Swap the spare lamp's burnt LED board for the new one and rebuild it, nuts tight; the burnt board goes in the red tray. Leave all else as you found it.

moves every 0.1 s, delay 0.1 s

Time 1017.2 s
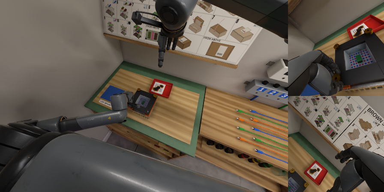C555 R517563345499600500527500596096t517487622i529606623m506607625r482607621e592526286 L474652340499600500472500404017t518471623i525437624m506437624r487460562e388588276 E516556

L497500502500552499500i499516494r500500497e480440524
L498500501500548499500t502472489i499515494m500515493r500500497
L499501501499542499500t502474490i499514495m500514494
L499500501499537499500t502476491i499513495m500513494r500499498
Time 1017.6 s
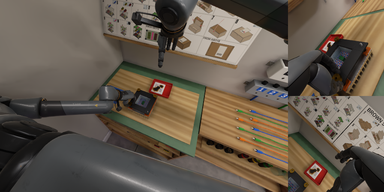C555 R517564345500600500527500596096t517487622i529606623m506607625r482607621e592527286 L473653340500600500415500447017t517471623i525438624m506437624r487460559e383565288 E516556

L500500500500531500500t502476492i499512496
L501501499500528500500t501477492m500513495r500499499
L501500499499528500500r500499499
L501500498499529500500m500512495r500499499
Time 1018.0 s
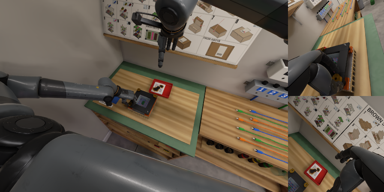C555 R517564345500600500527500596096t517487622i529606623m506607625r482607621e592526286 L473652340500600501401500489017t517471623i525438624m506437625r487458557e388554299 E516556

L502500498499532500500
L501500499499540500500
L500500499500549499500
L500499500500553499500
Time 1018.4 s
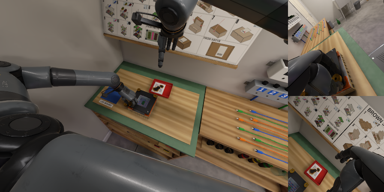C555 R517564345500600500527500596096t517487622i529606623m506607625r482607621e593526286 L473653340500600501411500546017t516471623i525438624m506437625r486458557e395558306 E516556

L500499501499555500500t503478493i499511497
L500499501500555501500e536513526
L500499501500554501500
L499499500500554501500t501479493i499511496m500511495
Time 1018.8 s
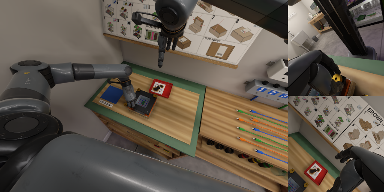C555 R517564345500600500527500596096t517487622i529606623m506607625r482607621e592526286 L473652340501600500474500597017t518471623i525437625m506437624r486458557e409564317 E516556

L499499500501554500500t501480493e531502517
L499500500501555500500t500480494i499510497m500510496
L499500500501551501500i499511496
L499499500500531501500t498478493m500510496
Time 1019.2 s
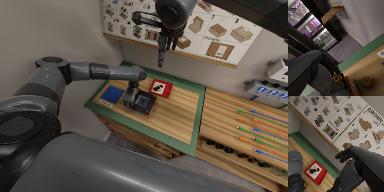C555 R516564345500600500527500596096t517487622i529606623m506607625r482607621e592526286 L472652340501600500551500586016t520471623i525439624m506437624r486458557e420565322 E516556

L501500499500511501500t497479493i499509497m500511495
L501500499
L500499500500499500500
hold
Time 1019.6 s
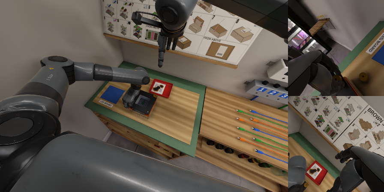C555 R517564345500600500527500596096t517487622i529606623m506607625r482607621e592526286 L472652340500600499558500581016t521471623i525440624m506438624r486458557e421565322 E516556

L500500499
Lt495479493i500507497
hold
L500499499t497489497i500504499m500506498
Lt501500500i500500501m500501500
L500498499t501501500i500499500m500499500
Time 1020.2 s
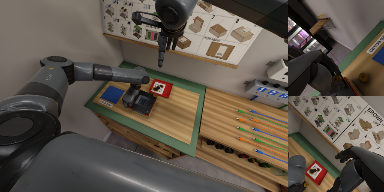C555 R517564345500600500527500596096t517487622i529606623m506607625r482607621e592526286 L472652340500600499558500582017t521472623i525439624m506437625r486458557e421565322 E516556

Lt500501500i500499500m500498500
L500498500t499501500i500498500m500498500
Lt499502500i500497500m500497500
L500493500t498508499i501490500m500491499r500501504
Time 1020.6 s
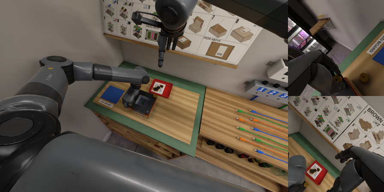C555 R517564345500600500527500596096t517487622i529606623m506607625r482607621e592526286 L472652340500600499558500581022t521475624i525437624m506434625r486458557e421565323 E516556

L500483500t496509500i501490501m500492500r500501505
L500475500t497505500i501492500r500501505
L500471500t498500500i500496500m500498500r500501505
L499470500r500501505
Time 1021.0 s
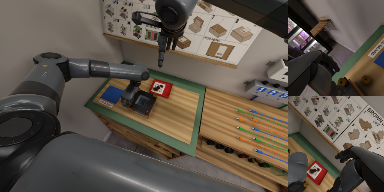C555 R517564345499600500527500596096t517487622i529606623m506607625r482607621e592526286 L472642340501600500558500581038t518482623i526427624m506426625r487459563e418560323 E516556

L499470500t499499500
L500472500
L500475500
L500482500e497489500
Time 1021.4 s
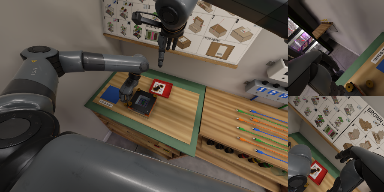C555 R517564345500600500527500596096t517487622i529606623m506607625r482607621e592526286 L472629340501600500558500581038t517481623i526426624m506426624r487460566e415555322 E516556

Le500492501
L500499500
hold
hold
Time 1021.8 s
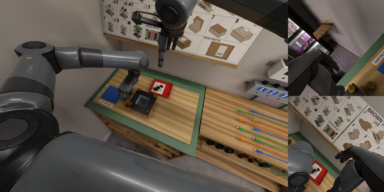C555 R517563345500600500527500596096t517487622i529606623m506607625r482607621e592526286 L472627340501600499558500581038t517481623i526426624m506426624r487460566e415553322 E516556

hold
L501502499502499500500
L503505499504497501500e500508499
L505508498507495501500e499512498
L507511498510494501500e498513497
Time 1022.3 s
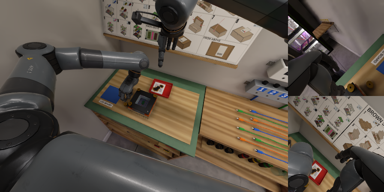C555 R517564345500600500527500596096t517487622i529606623m506607625r482607621e592526286 L473629340500600504556497583038t517481623i526426624m506426624r487460566e415555322 E516556

L509513497512491501500e498517496
L512514496514488501500e498520495
L515514495516485499500e499522494
L517513493517482498500e498524492
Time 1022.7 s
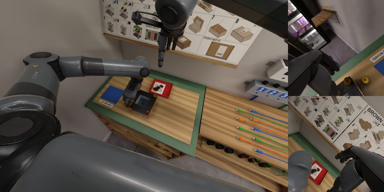C555 R517564345500600500527500596096t517487622i529606623m506607625r482607621e592526286 L478635340496597523542481589038t517481623i526426624m506426624r487460566e414564320 E516556

L519511492516478496500e495526489
L519509491516474494500e495527487
L518507489515471493500e495527485
L518504488513468492500e495528483
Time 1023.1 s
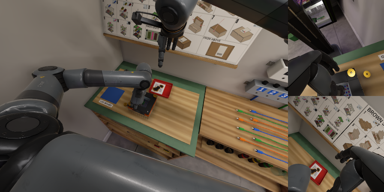C555 R517564345499600500527500596096t517487622i529606623m506607625r482607621e592526286 L486639337489589543507457590038t517481623i526426624m506426624r487460566e413576314 E516556

L518502488511465490500e495527482
L517501488509462489500e494525480
L516498488506460488500e494525478
L514496489504459487500e494524477
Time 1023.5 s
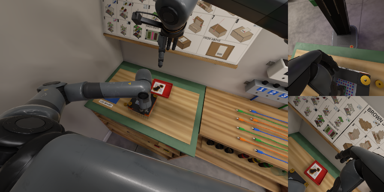C555 R516564345499600500527500596096t517487622i529606623m506607625r482607621e592526286 L493640332476585547454447571038t517481623i526426624m506426624r487460566e411588306 E516556

L513495490502459486500e494522476
L512493491501460485500e494520475
L512491493499460485500
L510489496498462485500
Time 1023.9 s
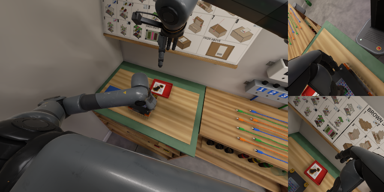C555 R517564345499600500527500596096t517487622i529606623m506607625r482607621e592526286 L498637327470590532412461527038t517481623i526426624m506426624r487460566e409597295 E516556

L508489498497464484500
L505489499496466485500
L503489500495469486500e496510479
L503490501496472487500e496507482
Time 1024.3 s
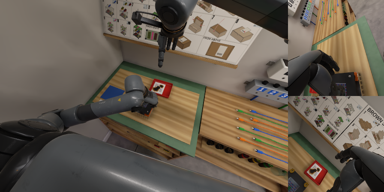C555 R517564345499600500527500596096t517487622i529606623m506607625r482607621e592526286 L501633326478596515403481483038t517481623i526426624m506426624r487460566e408602287 E516556

L502491502496476488500e497506483
L500491503496480490500e498506485
L499493502497484492500e498505488
L500495502498488494500e499503491
